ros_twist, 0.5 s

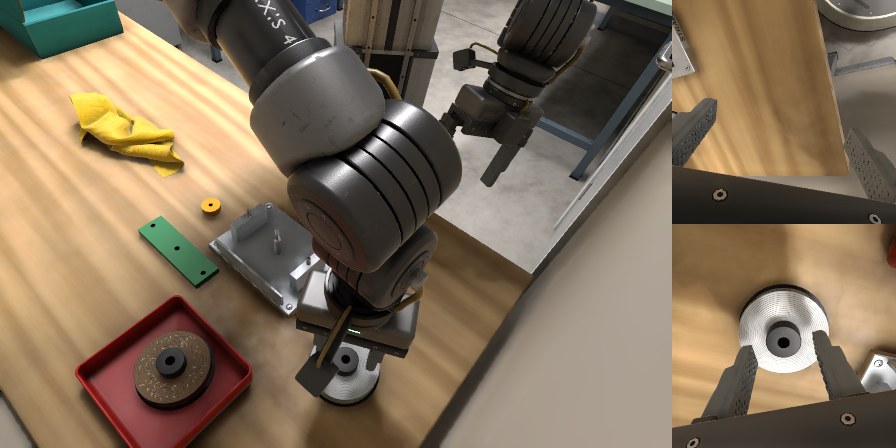R 556 -109 54, 0 0 -100, -28 -96 0, 49. L 318 58 117, 18 -24 -95, -26 92 -28, 110. Camera 746 -163 514, -64 8 -77, 3 100 8

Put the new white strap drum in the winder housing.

right_twist: {linear: {x: 0.000, y: 0.000, z: -0.036}, angular: {x: 0.00, y: 0.00, z: 0.00}}
right_gripper: {position: 0.049}
left_twist: {linear: {x: 0.000, y: 0.000, z: 0.000}, angular: {x: 0.00, y: 0.00, z: 0.00}}
left_gripper: {position: 0.110}
